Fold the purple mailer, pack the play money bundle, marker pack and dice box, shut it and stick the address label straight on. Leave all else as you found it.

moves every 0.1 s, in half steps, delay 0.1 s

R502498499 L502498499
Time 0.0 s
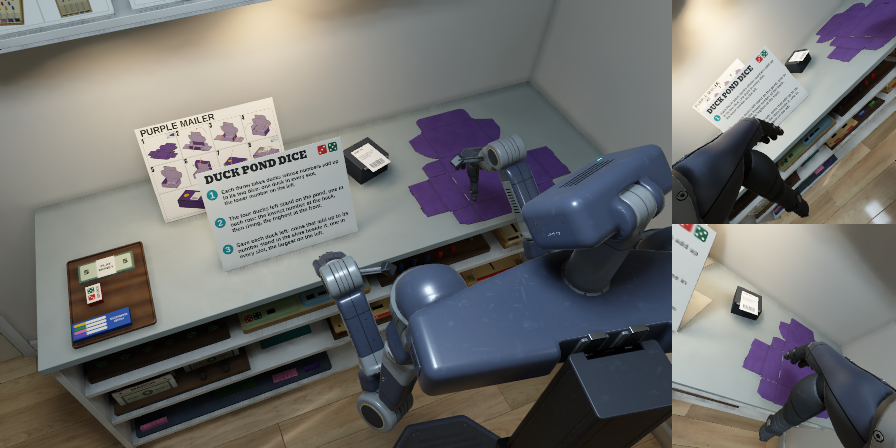C551 R581759498500600500482500598096t515488623i521606624m504606625r487607622l472604602e617758422 L495763418500600500517500402096t515512623i521394624m504394625r487393622l472396602e519773353

B502498501
L501500497 B506492503
B512483506
B519475508
B525468510
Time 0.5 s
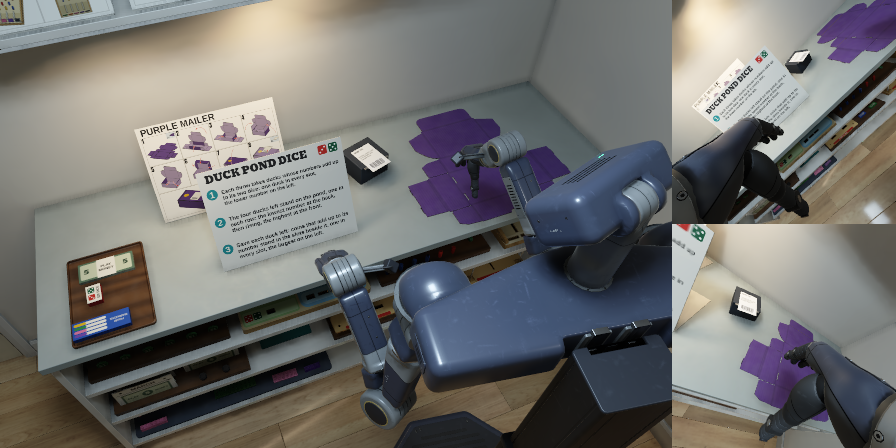C551 R582758500501600500481500598096t515488623i521606624m504606625r487607622l472604602e619758426 L497763420500600500518500402096t515512623i521394624m504394625r487393622l472396602e522773355

B530462513
B534456515
B537452517
B539450518
B541448518
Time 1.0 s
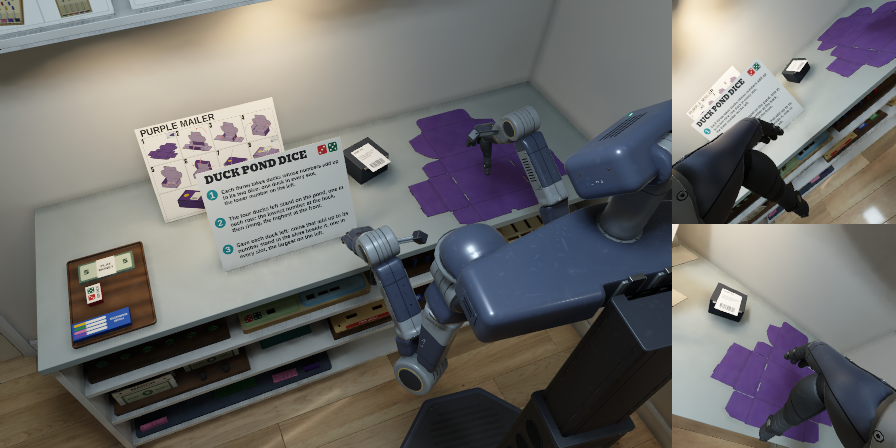C551 R594759524500600500475500597096t515488623i521606624m504606625r487607622l472604602e634758448 L514763439500600500524500403096t515512623i521394624m504394625r487393622l472396602e540773372

B541447518
B541447518
B539449518
B536453517
B533458515
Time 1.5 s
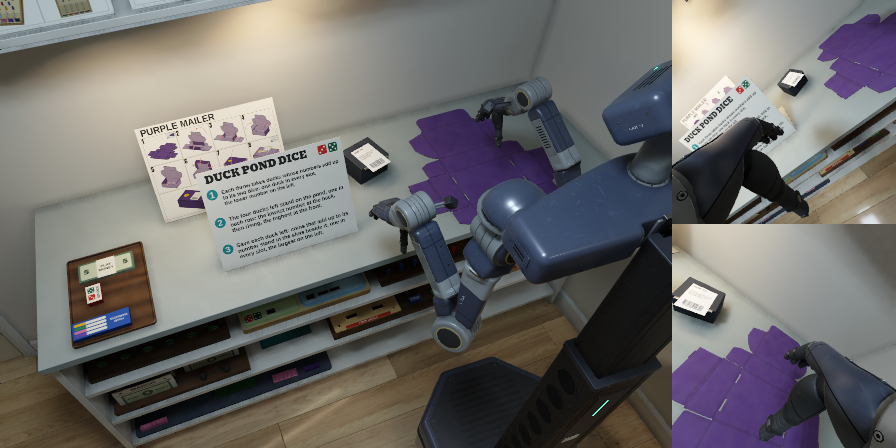C551 R606759551500600500469500595096t515488623i521606624m504606625r487607622l472604602e650758478 L532763461500600500531500405096t515512623i521394624m504394625r487393622l472396602e562773396

B529463512
R497498495 B524469510
B518476508
B512484506
B505493503
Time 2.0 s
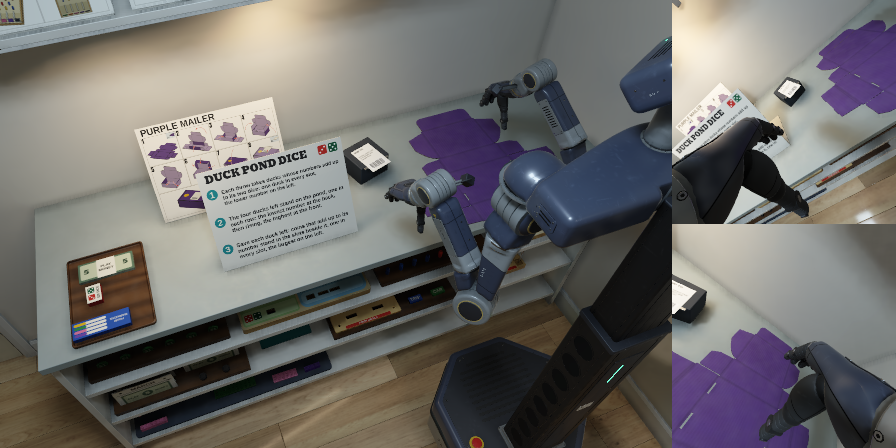C551 R613759568500600500465500594096t515488623i521606624m504606625r487607622l472604602e660758499 L542763475500600500534500406096t515512623i521394624m504394625r487393622l472396602e576773413

hold
hold
hold
hold
hold
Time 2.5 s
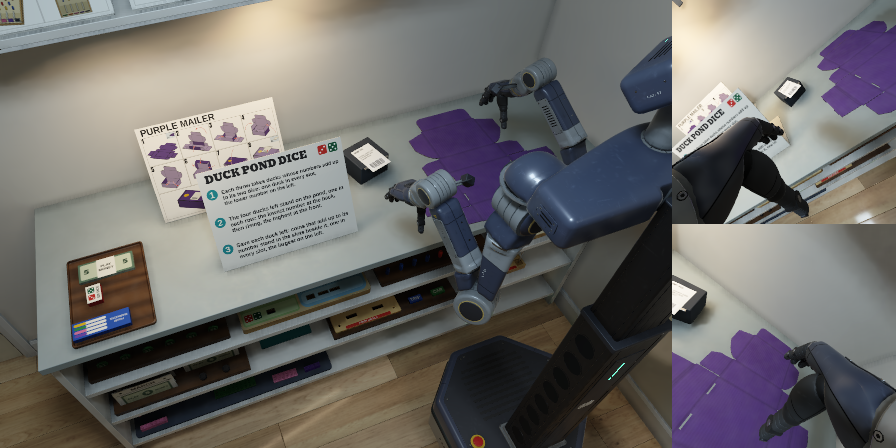C551 R612758568500600500465500594096t515488623i521606624m504606625r487607622l472604602e661758500 L542763474500600500535500406096t515512623i521394624m504394625r487393622l472396602e577773414

hold
hold
L503498496
hold
Rt500501501i500499501m500498500r500498500l500499501 Lt500499500i500501500m500502500r500502500l500501501
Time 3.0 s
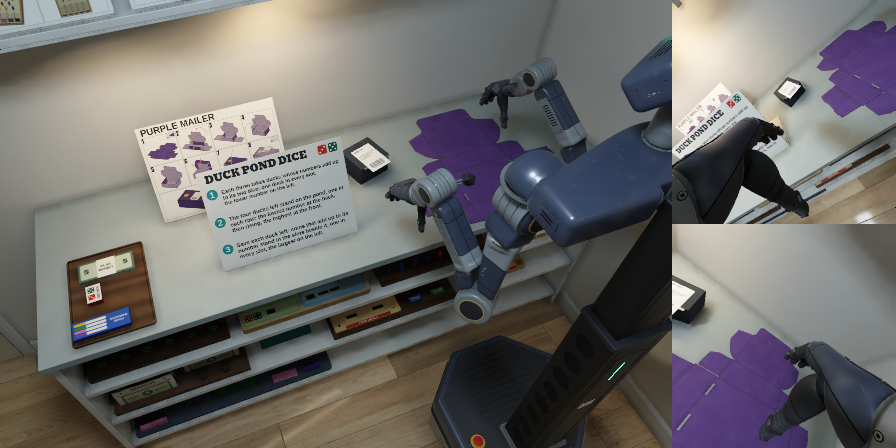C551 R612759569500600500465500594096t515488623i521606624m504606625r487607622l472604602e661758500 L542763475500600500535500406096t515512623i521394624m504394625r487393622l472396602e577773414

R530498513497500499500t500510501i500490501m500490500r500490500l500493504 L509498529497500499500t500490501i500510501m500510500r500510500l500507504
R568496533495500498500t500512501i500487501m500488500r500488500l500492504 L521494571t500488501i500513501m500512500r500512500l500508504
R591496546492500498500t500514501i500487500m500488500r500489500l501492504 L528492596495500498500t500486501i500513500m500512500r500512500l501508504
R597496547491500496500t500513500i500488500m500488500r500488500l501492503 L530490600495500498500t500487500i500512500m500512500r500512500l501508503
R596496545492500498500t500512500i500488500m500488500r500488500l500492503 L528490601495500498500t500488500i500512500m500512500r500512500l500508503
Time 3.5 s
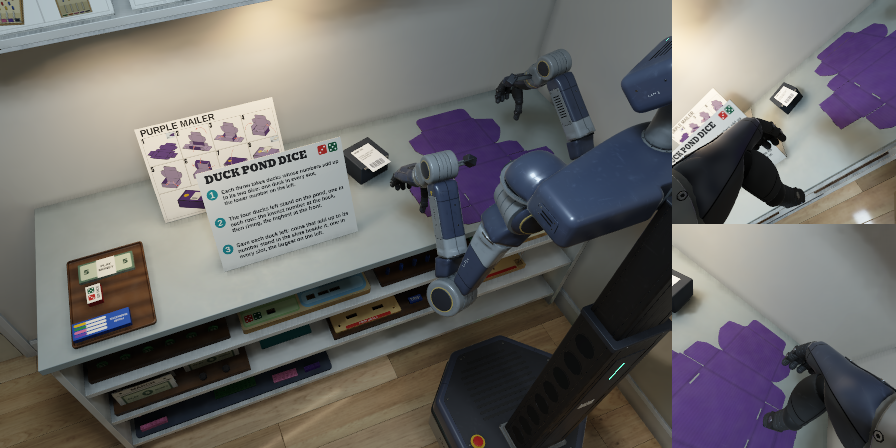C551 R627758576502600495465505593073t515503625i521590625m504592625r488593622l472595607e665757504 L546762490501600496535496406073t515497625i521410625m504408625r488408622l472405607e562769416

R595494544492500498500t500505500i500495500m500489500r500489500l500491502 L529490598496500497500t500495500i500505500m500511500r500510500l500509502
R595494544491500496500t500504500i500496500m500495500r500495500 L529490598496500497500t500496500i500504500m500505500r500505500
R593494545492502498500t500501500i500499500m500501500r500497500l500494500 L529490598496498497500t500501500i500501500m500499500r500503500l500506500e457454588
R592498543492502498500t500509500i500495500m500499500r500499500 L529492598496498497500t500492500i500505500m500501500e469452588
R590500539494500497500t500502500i500499500 L529492598496500497500t500497500i500502500
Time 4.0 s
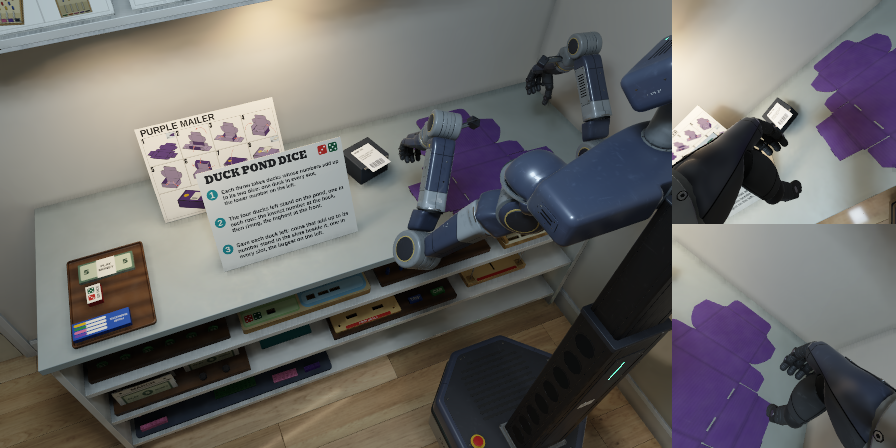C551 R649757587504599488465513593054t515512624i521581625m504581625r488581622l473583610e672752513 L553760515503600491535490407055t515489624i521419625m504419625r488419622l473417610e543757439

R564512524496500497500t500506500i500496500m500496500 L527492599496500497500t500493500i500504500m500504500
R531530506497500499500t500498500i500501500m500499500 L526490597497500499500t500501500i500499500m500501500
R509528495499500498500 L525490596497500499500
R500510496 L525492596496500497500
R498500496 L524508581496500497500
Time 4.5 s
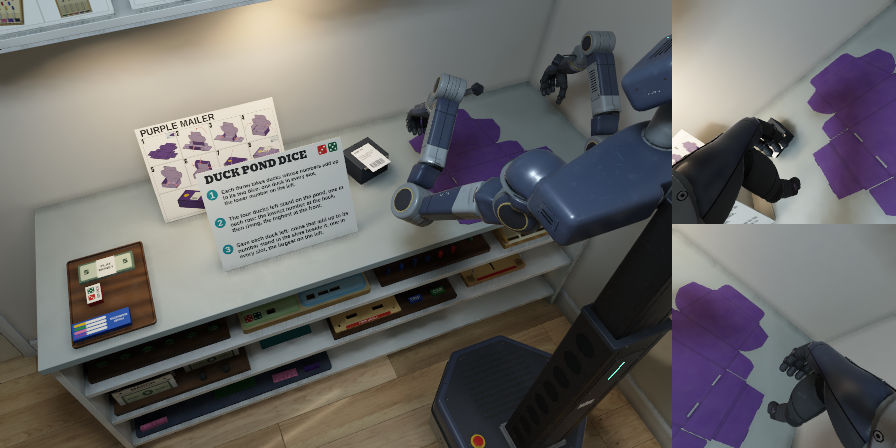C551 R664762593506598483465518592048t515516625i521579625m504579625r488580622l472581609e678751515 L561758543505599486535485407048t515484625i521421625m504421625r488420622l472419609e542744463

L522530556
L514530529500500500500
L504514507
hold
L498500496
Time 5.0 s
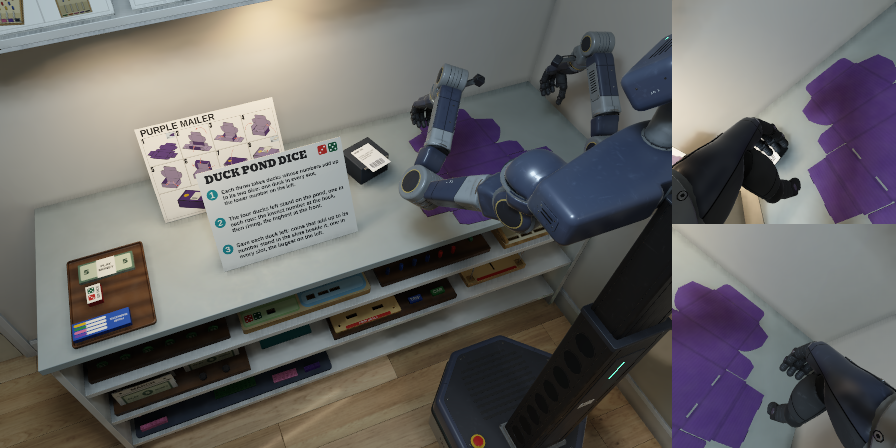C551 R663762593506598484466517592050t515515624i521579625m504579625r488580622l472581609e678751515 L566762556506598483534482408049t515485625i521421625m504421625r488420622l472419609e547739473

hold
hold
Le494494501
L500498496
R500496496
hold
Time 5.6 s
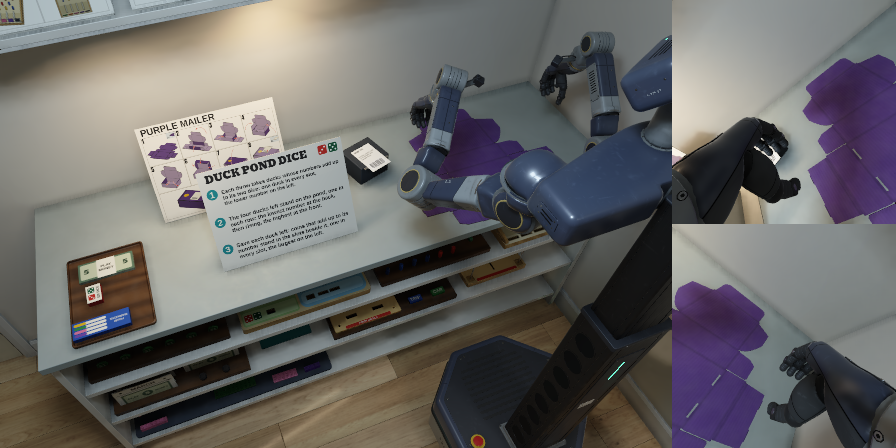C551 R663762593506598484466517592050t515515624i521579625m504579625r488580622l472581609e678751515 L565762556506599484534483408049t515485625i521421625m504421625r488420622l472419609e546739472

R501498497
hold
R501500497 L501500497
R501506497e498504501 L501506497e503506501
R501518497e499516503 L501516497e501518502
R501530497e499528503 L501528497e502528504
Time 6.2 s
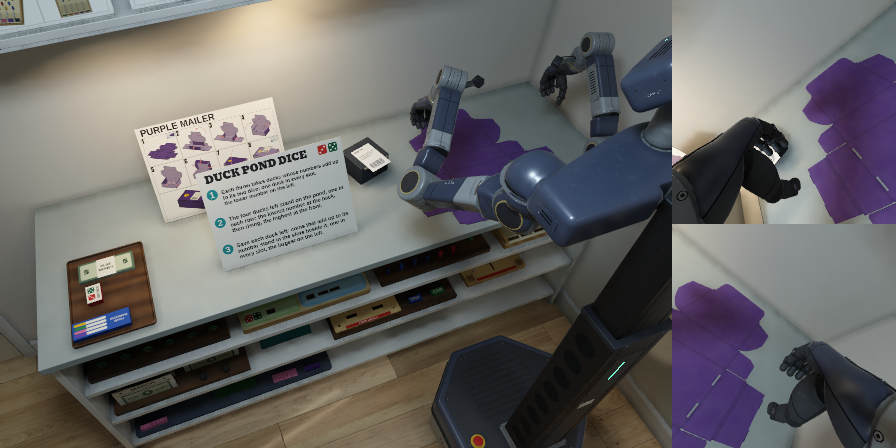C551 R663763593506599484466517592050t515515624i521579625m504579625r488580622l472581609e678752515 L565763556506599484534483408049t515485625i521421625m504421625r488420622l472419609e546739472

R501538497e501536502 L499538498e501536502
R499546498e500540500 L499546498e502542499
R499548498e499542498 L501550497e502544499
R501542497e500540500 L501544497e503542501
R501538497e501538502 L501538497e501540502
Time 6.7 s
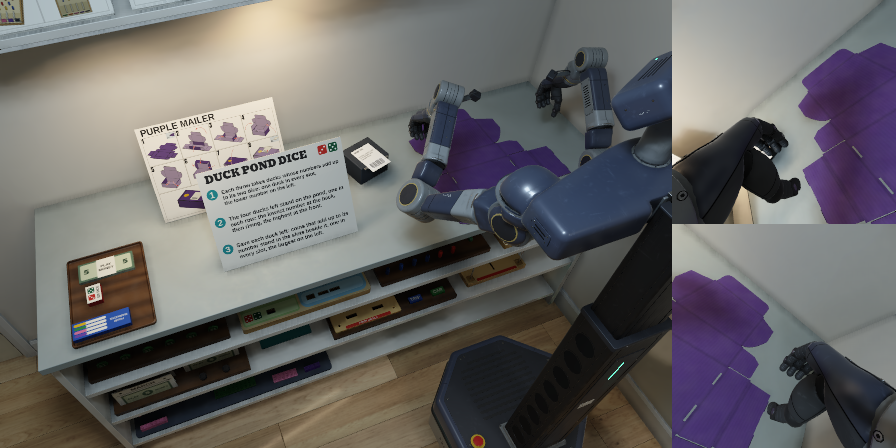C551 R663774593506598484466518592050t515515624i521579625m504579625r488580622l472581609e678762514 L565774556506598484534483408049t515485625i521421625m504421625r488420622l472419609e546750472

R501538497e499538503 L501538497e501538502
R501540497e499538503 L501540497e501538502
R499536498e499536503 L501538497e501538502
R499534498e500536504 L501534497e502536504
R501536497e499536503 L501536497e502538504
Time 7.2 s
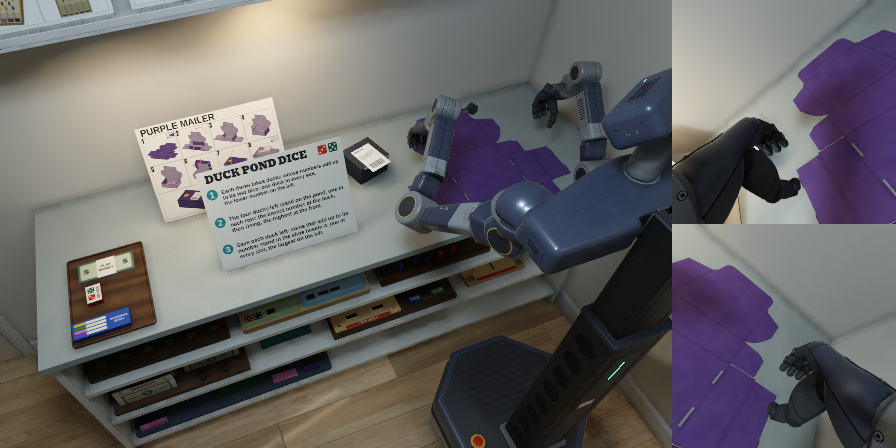C551 R663786593506598484466517592050t515515624i521579625m504579625r488580622l472581609e678773514 L565786556506598484534483408049t515485625i521421625m504421625r488420622l472419609e546761472

R502540499e498538501 L502540499e501538502
R501536497e499536503 L502538499e501538502
R501536497e499536503 L499536498e501538502
R501534497e499536503 L499534498e501536502
R499538498e499536503 L501538497e501538502
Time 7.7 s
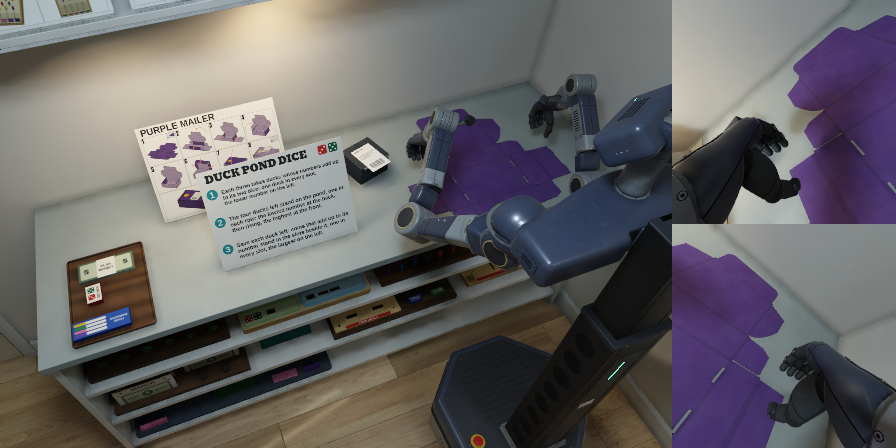C551 R663797593506598484466517592050t515515624i521579625m504579625r488580622l472581609e678784514 L565797556506599484534483408049t515485624i521421625m504421625r488420622l472419609e547772472

R499538498e499538503 L501538497e501538502
R501538497e499538503 L501538497e501538502
R501536497e499538503 L499536498e501538502
R501532497e500536504 L499532498e500536504
R500522500e499528507 L501522497e498528505
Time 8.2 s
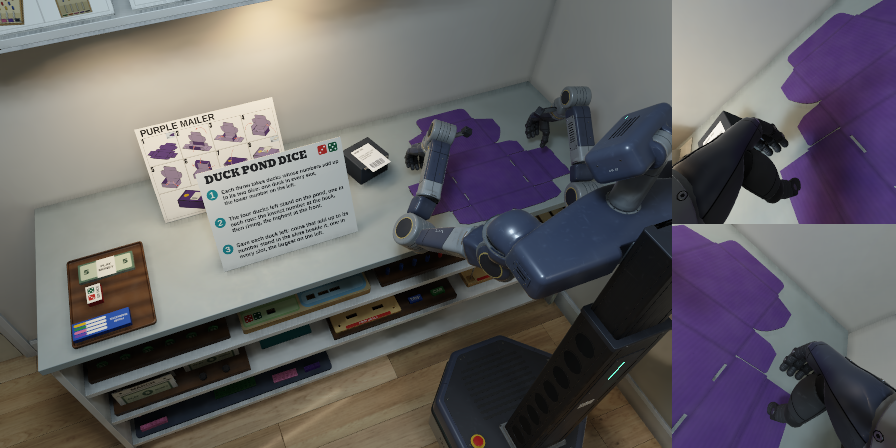C551 R663808592506598484466517592050t515515624i521579625m504579625r488580622l472581609e678795514 L565808556506598484534483408049t515485625i521421625m504421625r488420622l472419609e547783472

Re499512507
R501500497 L501500497
hold
hold
hold
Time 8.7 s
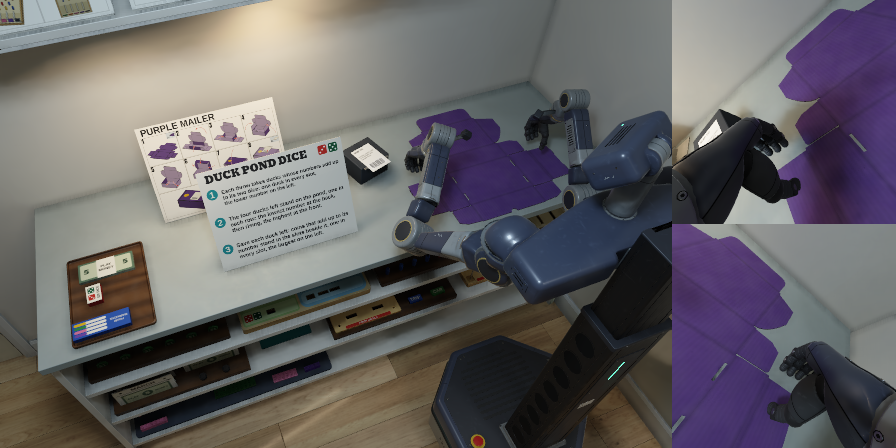C551 R663809593506599484466517592050t515515624i521579625m504579625r488580622l472581609e678798515 L566809556506599484534483408049t515485625i521421625m504421625r488420622l472419609e546786472

R502524499 L501524502
R504546498 L504546503
R504546498 L504544500
R502532495 L504532495
R498518488 L509520491
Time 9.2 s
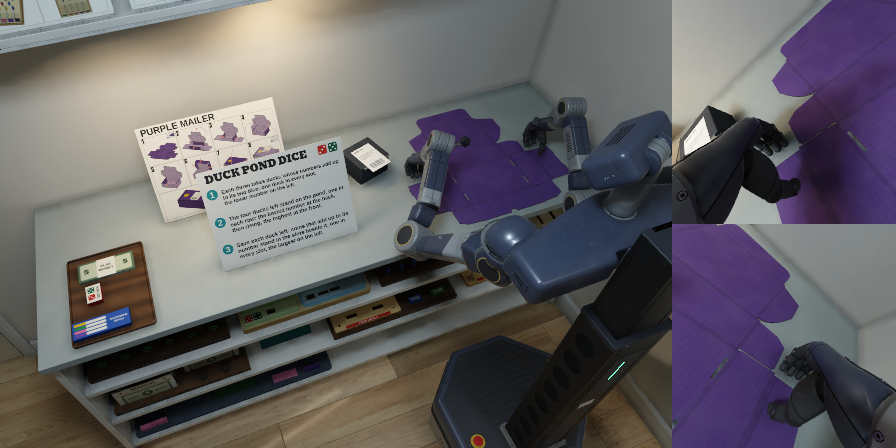C551 R664817593506598484466518592050t515515624i521579625m504579625r488580622l472581609e678801512 L566817557506598484534483408049t515485624i521421625m504421625r488420622l472419609e548790471

R495514478 L515514485
R495516471 L521514479
R496514463i501498500 L523514471
R502514449 L522514453495500498500i501503501
R507514434i501496501 L521514438i501505501
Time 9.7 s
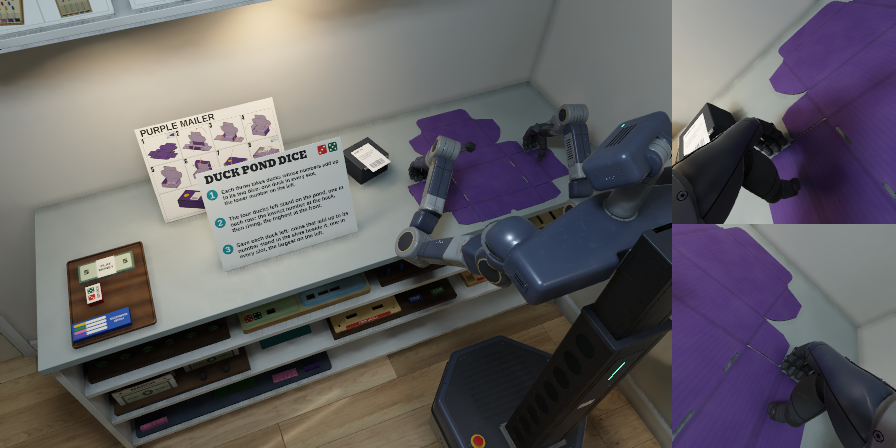C551 R663818588505599487466515593051t515515624i520582625m504579625r488580622l472581609e678805508 L569818553505599486535485407051t515485625i520417625m504421625r488420622l472419609e548793468

R511514425i501494501 L517514427i501507500e494528460
R513514424i501493500 L518516424i500509500
R513516424i501492500 L516516425i500509500
R512516427i501491500 L517514427i499509500
R510514435 L514514435
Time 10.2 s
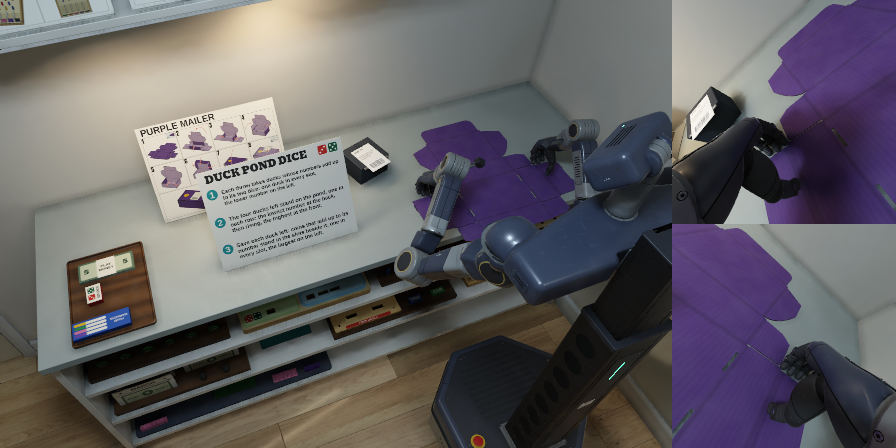C551 R666818571505599487466514593051t515514625i521582625m504579625r488580622l472581609e680813497 L573818537505599488535486407051t515485625i522418626m504421625r488420622l472419609e548801457

R510514444i501491500 L513514445i499508499
R509514450 L511514450i500508499
R507514455492498498500 L510514456e502512478
R506514469i500493500 L507512471i500505500e499504487
R503514485
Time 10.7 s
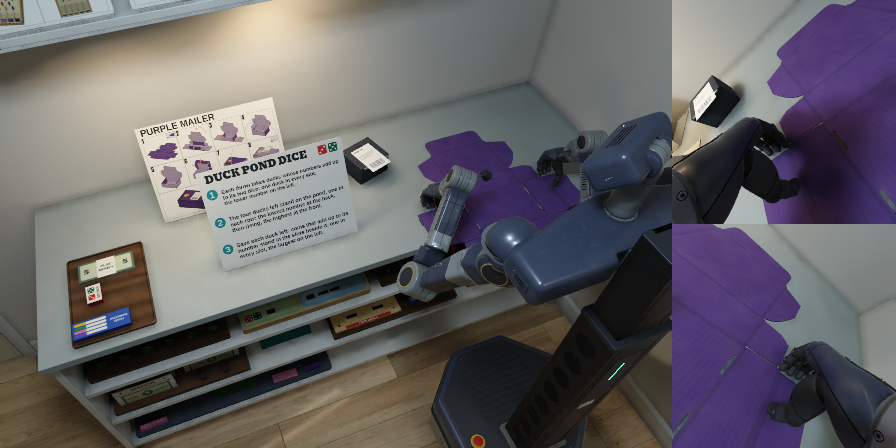C551 R668818558505599487466514593050t515514625i522579626m504579625r488580622l472581609e682817488 L576818524506599487535486407048t515485625i521423625m504421625r488420622l472419609e549806449

Li500501501
Ri499495499 Li500499501
R501510493t500504500i499493499m500496500r500496500l500497500 L503506494t500496500i500504501m500503501r500504500l500503500
R501484497492500498500t500505500i499496500m500499500r500495500l500495500 L504484495t500495500m500504501r500505500l500504500
R500458504491500500500t501514498i500494500m500496500 L511458499497500499500t500495500i500506500m500505500r500505500l500504500
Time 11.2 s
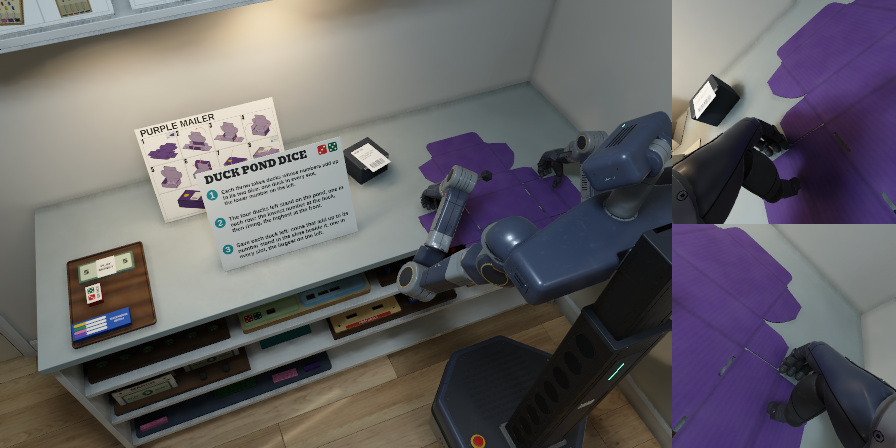C551 R668818557506599485465516592044t515516625i521573625m504577625r488578622l472580609e682817487 L576818522506599485535484408044t515484625i521427626m504422625r488422622l472420609e549806449

R494450522487504505500t502524495i500490498m500493499 L541454500511504503500t500495500i500507500m500506500r500505500l500504500
R490462535478508510500t501520495m500492499e524458581 L574472494523506508500t500496500i500506500m500506500r500505500l500504500
R490474540474510510500t499490502i500506501m500500501e570454578 L589488488528506510500t500496500i500506500m500505500r500505500l500504500
R496484539474510510500m500503501e576452568 L590492489530508509500t500495500i500507500m500506500r500505500l500504500
R494488540472512511500e551448559 L594496489530508509500t500495500i500506500m500506500r500505500l500505500
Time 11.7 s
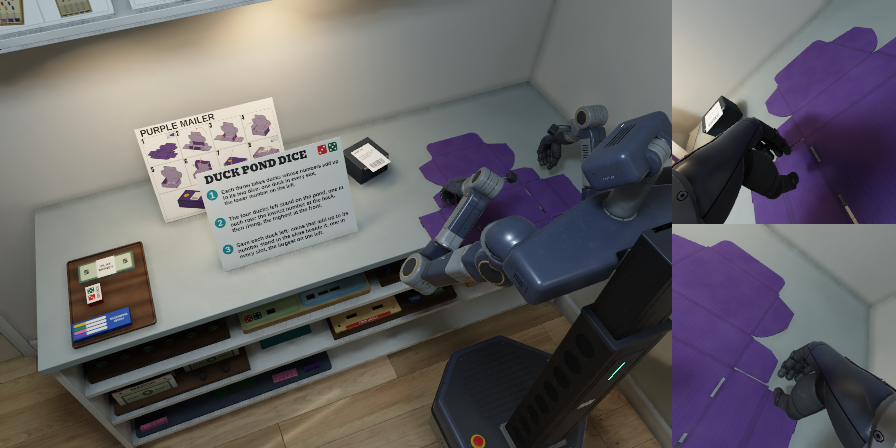C551 R666808563499595470469528591019t516535621i521566624m504571625r488575622l472577609e687808505 L589810522501600498532498405029t515477625i521436626m504430626r488430622l472426609e552805454

R490486544468512513500e529444557 L600498486533508509500t500495500i500507500m500506500r500505500l500505500e530508518
R488484548469512515500e513440557 L604496482535508510500t500495500i500507500m500506500r500505500l500505500e533506523
R488484548469514515500e498440551 L604496473535508510500t500495500i500507500m500506500r500505500l500506500e541506525
R488484548468514513500 L601498463534508509500t500495500i500505499m500506500r500505500l501506500e546506525
R488484545468514513500 L596498450534506509500t499495500m500506500r500505500l501506500e556516510
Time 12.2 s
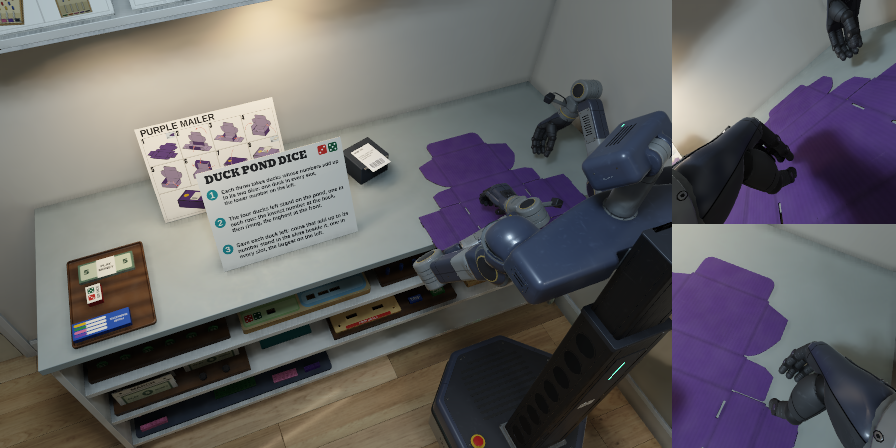C551 R662804576482579442474553580039t515520625i521574625m504574625r488575622l472577609e694792521 L619809518492594533523534409010t516469625i521447626m504441626r488439622l472436610e561808459

R487486543469514515500 L592498443533506507500t499495500m500506500r500505500l500506500e572532486
R488488541471514514500 L589498442533506507500t500494499m500506499r500505500l500506500e576538465
R490492531473516513500 L574506452528504505500t500494499r500506500l500506500e561534457
R494498517476520511500 L546520468518502504500t500495500r500505500l500505500e533526452
R497506506478526510500 L521534484508500502500t500496500e510522447
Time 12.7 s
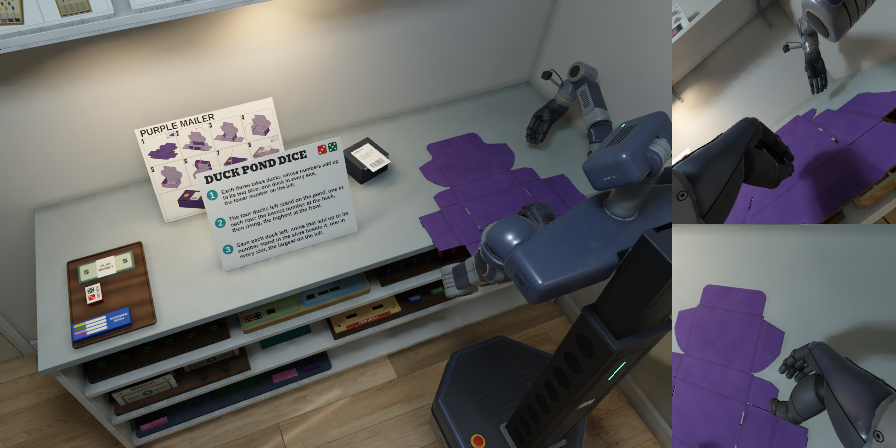C551 R659800587464556425476572566039t515520625i521574625m504574625r488575622l472577609e691772532 L642809506489580558516559421000t515461624i521449625m504449625r488447622l472445610e579815456

R496508500478528510500 L506540494503500501500t500498499i500501499e497520440
R498510496478528510500 L501538497t501488495i499508497m500503498e492516445
R499510494480530509500 L499532498t503476489i498514494m500507497
R498510492480530509500 L499526498t502482493i499511496m500505498
R496510493478528510500 L499524498t502492498i501507498m500502500
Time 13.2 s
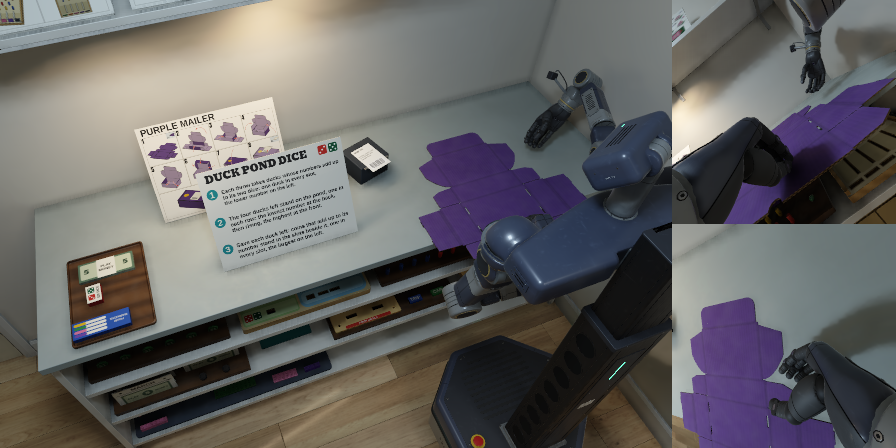C551 R657802587440536429485582555039t515520625i521574625m504574625r488575622l472577609e692771532 L644818505488579560515561423000t514456623i519448625m504451624r488449622l472447610e580819442

R497510495478528510500 L499526498t501501500i502503499m501500500
R497508495478528510500 L499524498
R496510493478530510500 L497518499
R495508491478530510500
R498506492483522507500 L499502498
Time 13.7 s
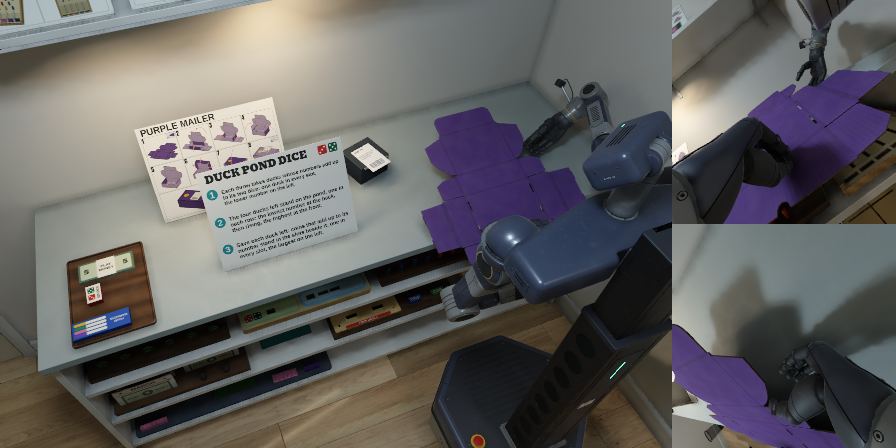C551 R656804587421518441489591541039t515520625i521574625m504574625r488575622l472577609e693780529 L643824505488579560515561422000t515458623i522449625m504450625r488449622l472447610e578820440

R497502495490510503500
R498500496
hold
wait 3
R498498496
R495498496
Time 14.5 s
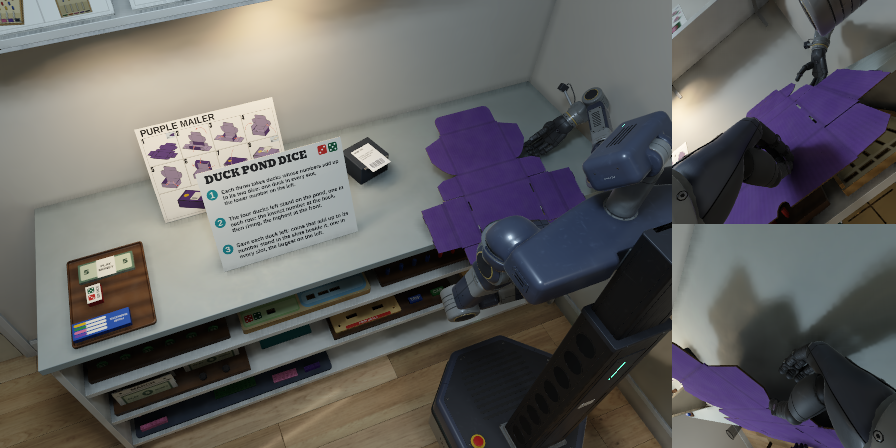C551 R656804586415510448490594534039t515520625i521574625m504574625r488575622l472577609e693784527 L644824505488579560515561422000t514458623i522449625m505450625r488449622l472447610e578820440

hold
hold
hold
R494486485508502502500
R488476475512504505500
